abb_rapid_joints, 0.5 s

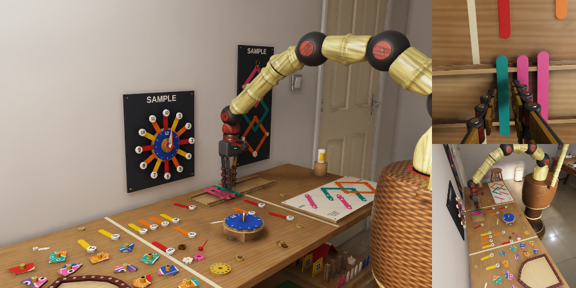R joints -12 53 24 55 0 47 6, 763 152 51, 1 -1 -100, -10 99 -1, 22. Torso joints 263. Base. Camera -344 1097 527, 77 -60 -21, -62 -79 1
MoveAbsJ [-11.8,52.9,23.9,55.3,-0.5,47.4,6.2], vmax, fine, tool0;
g_MoveTo 22.3;
Set_torso [263.2];
Set_base [0.0,0.0,0.0];

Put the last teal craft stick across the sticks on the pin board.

MoveAbsJ [-11.7,53.0,24.2,55.5,-0.5,46.7,6.1], vmax, fine, tool0;
Set_base [0.2,0.0,0.0];
